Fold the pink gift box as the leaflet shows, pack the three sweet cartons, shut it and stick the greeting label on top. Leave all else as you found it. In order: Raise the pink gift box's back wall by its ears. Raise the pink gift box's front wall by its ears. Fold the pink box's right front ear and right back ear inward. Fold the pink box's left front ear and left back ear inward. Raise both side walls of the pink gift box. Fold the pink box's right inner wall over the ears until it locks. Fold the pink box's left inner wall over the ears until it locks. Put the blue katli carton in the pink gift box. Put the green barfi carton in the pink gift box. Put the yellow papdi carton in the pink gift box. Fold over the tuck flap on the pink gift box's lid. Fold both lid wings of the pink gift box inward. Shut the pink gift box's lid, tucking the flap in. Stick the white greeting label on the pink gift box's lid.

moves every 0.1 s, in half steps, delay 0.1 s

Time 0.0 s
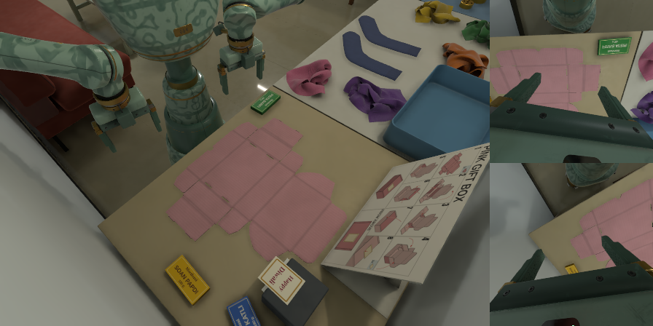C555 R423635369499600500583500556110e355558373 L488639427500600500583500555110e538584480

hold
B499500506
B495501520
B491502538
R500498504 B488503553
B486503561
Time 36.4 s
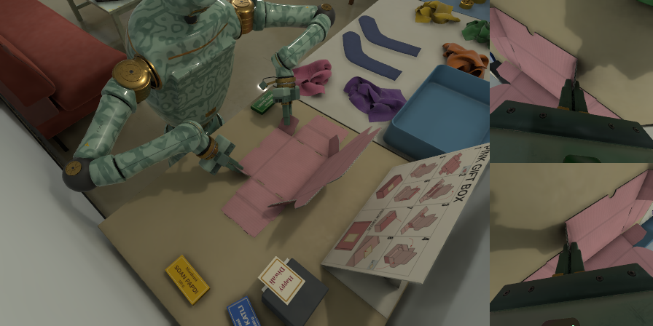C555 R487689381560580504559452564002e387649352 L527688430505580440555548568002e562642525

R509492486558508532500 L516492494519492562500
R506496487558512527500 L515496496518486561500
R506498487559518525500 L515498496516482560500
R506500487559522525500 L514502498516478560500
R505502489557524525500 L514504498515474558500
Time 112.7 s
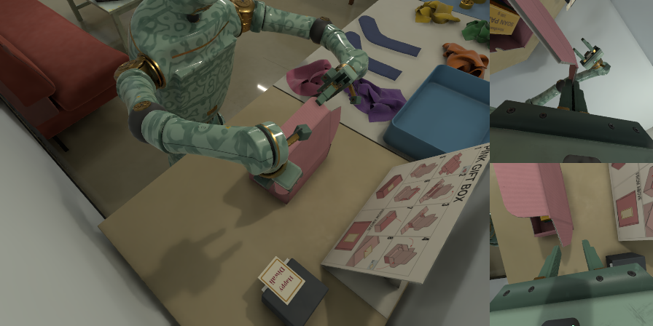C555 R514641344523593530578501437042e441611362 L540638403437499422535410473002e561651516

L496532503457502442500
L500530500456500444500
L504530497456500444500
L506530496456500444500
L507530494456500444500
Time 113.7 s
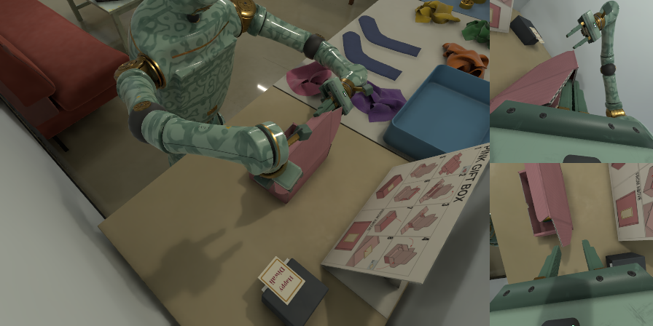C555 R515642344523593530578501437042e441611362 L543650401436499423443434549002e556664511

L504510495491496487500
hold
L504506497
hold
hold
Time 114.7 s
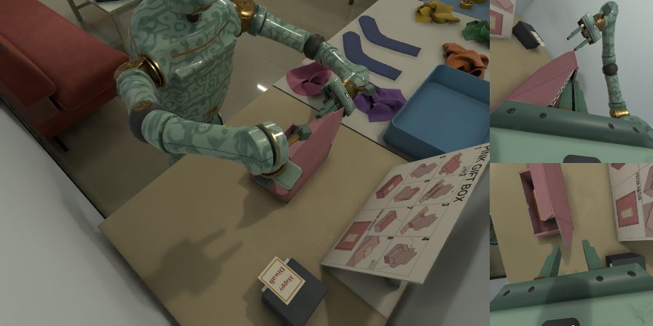C555 R515641344523593530578501437042e441611362 L544649400436499423448427544002e557664510

L500478500555500566500
L503476499553500565500
L504472497553500565500
L507472494551500561500
L504480495531500541500
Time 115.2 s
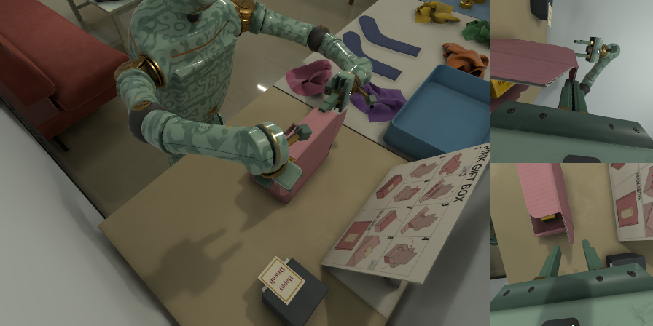C555 R515642344522593530578501437042e441611362 L545642400437500422500400500002e559656511

L501492498512500517524
hold
hold
L499498502
L505498509
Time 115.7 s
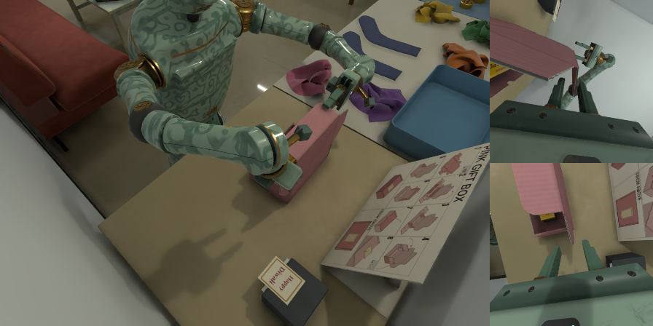C555 R515642344522593530578501437042e441611362 L545640399437500422512401490026e560653511

L530494534503502499500
L556492560504506495510
L553492556491514467500
L535494534475522435500
L520494518469526421500
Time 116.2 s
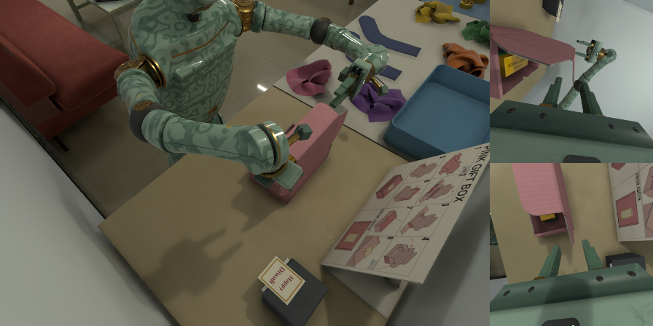C555 R515641345522593530578501437042e441611362 L555639409432507427497400493036e561650515

L519494516468526423500
L520496518469526426500
L520494518469524426503
L518496517471524425500
L518496517472526423500
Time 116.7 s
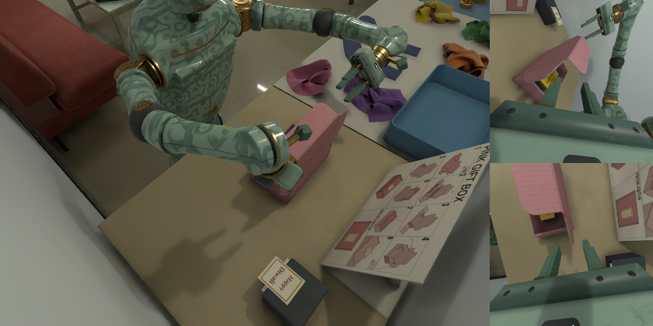C555 R515642344522593530578501437042e441611362 L560638413432535436437428528039e561638509

L520496514477528423500
L521498508483528423500
L517504497499530422500
L511510485515530425503
L507516470535526430500
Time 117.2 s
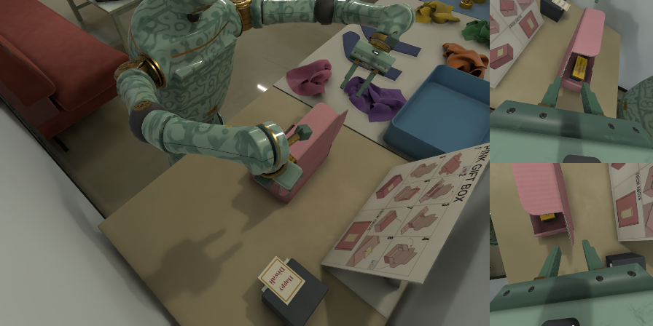C555 R515642344522593530578501437042e441611362 L566639415452569446418486555039e560625507

L504520464547520438500
L501510474534510461500
L500502491514502484500
hold
hold
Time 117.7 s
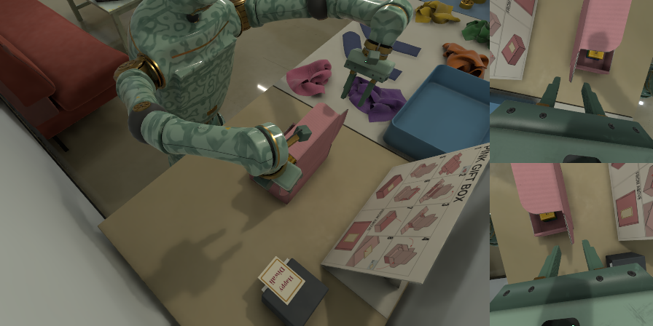C555 R515642344522593530578501437042e441611362 L567642409476593471423500563042e551611489

hold
hold
R502524510496500494500 L490524498497500496500
R507548519494500490497 L482546491494500493497
R509552519494500493500 L482552487
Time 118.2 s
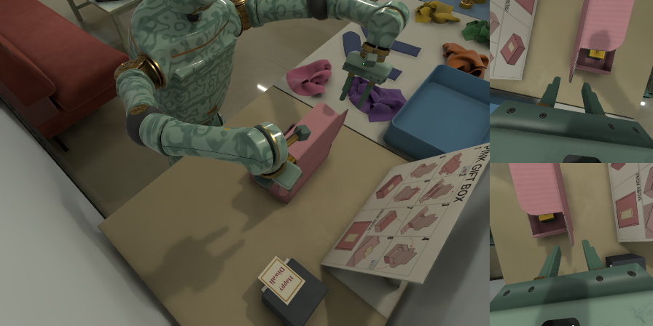C555 R515645346525593528578498437041e440612360 L566645409478593470423502563040e552612490

R509540513 L488540488498500499497
R506522507 L494522493
R502508505502500501461 L495508497500500500464
R499498502
R499498502500500500500
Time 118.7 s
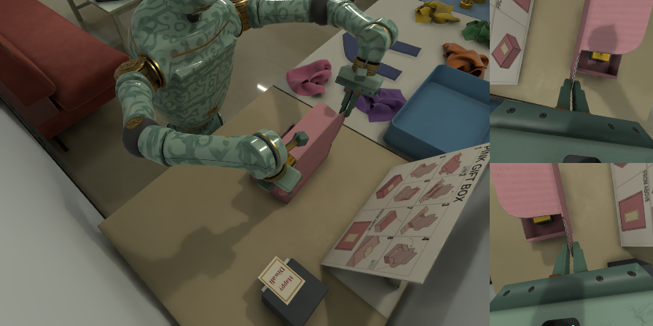C555 R517652348526593527578496437002e436618357 L564653407479593469423504563002e554617492

hold
R497498501501506498500 L497498501500496500500
R492498507501526498500 L491498505497474501500
R486498516501550498500 L482498509497450501500
R483498523502562496500 L474498512496438503500
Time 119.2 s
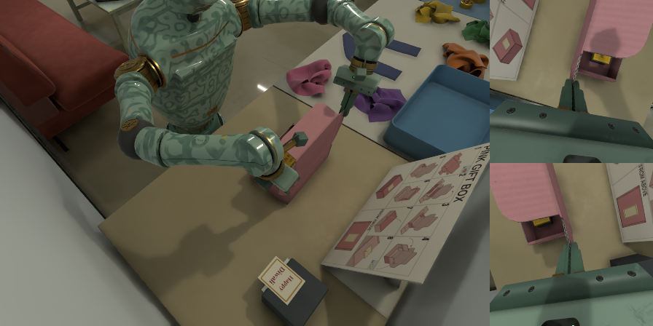C555 R516652349530593524570496428002e434618356 L563653407483593466415504553002e555617494

R484498525504564497500 L473498511498436504500
R488498525504564500500 L472498507498436504500
R492500527504564500500 L472498502498436504500
R493500528503564499500 L471498500498436504500
R495500529503564499500 L472498498498436504500
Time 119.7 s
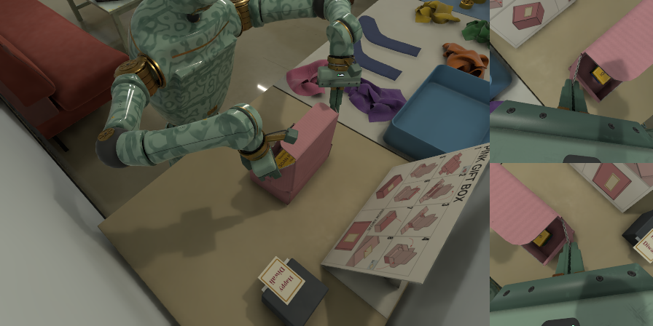C555 R513652355540592504518496402002e421621352 L556653409505592460400504498002e558618502

R500500529504562500500 L472498493498436504500
R504500529504564500500 L473500492498436504500e484478468
R504500529504562497500 L474500490496438503500e480476462
R506500529502564496500 L473500487495436502500
R509500528502566496500 L475498484495434502500
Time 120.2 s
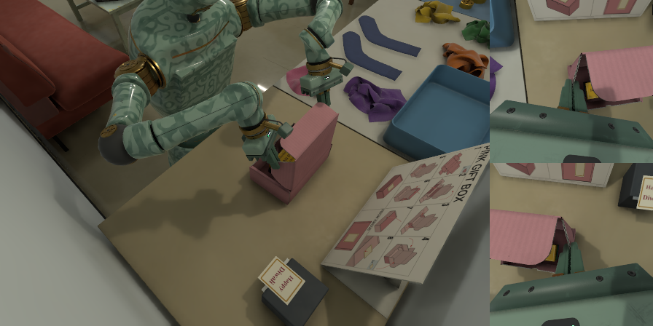C555 R513653361538591482461498408002e424619353 L550653407525591467418502443002e555613497

R511504529502566492500 L474502485491436500500
R494516531489544477500 L469514501479456483500
R476528533472518460500 L461524517468480465500
R467532529468500460500 L462528524466500460500
R471532519470492466500 L472530522473510463500e501490512
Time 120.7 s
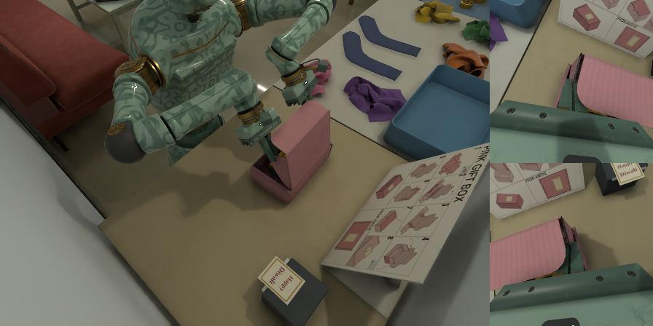C555 R511656369546578457429503429002e427619354 L542657408552578464446498416002e551610489

R478532514473490474500e469498494 L479530517480512468500e488474503
R484520510483492485500e480480500 L484518510487508481500e487478499
R492508507e493484501
L497498501
hold
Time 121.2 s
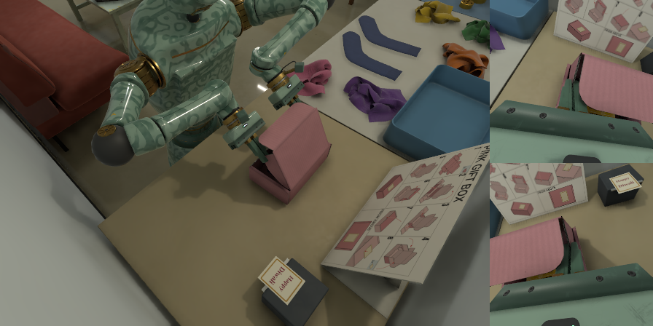C555 R507661371560561448433503426002e420620352 L539662411563562452441497419002e549606490

hold
L500498500501504498500
L499500502501506498512e500492504
Le497490505
R500500500500500500500 L497494505
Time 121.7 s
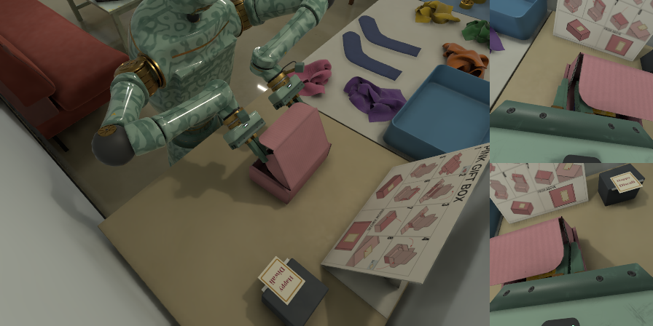C555 R507661371560562449434503425002e420619352 L539662411562562451440498420014e549605491

L482472525506504505500e492464523
L468452545516508514503e494450546
L483454550533518529500
L514468546547528542503
L525468532550540544500
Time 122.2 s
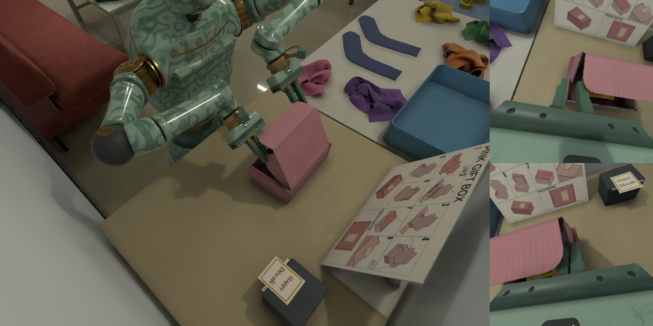C555 R507661371560562449434503425002e420619352 L535654420548577458433502426020e549598499

L518458517544550534510
L511446496532562522500
L507442481523570513514
L503446470519574511500
L498456466517574510512
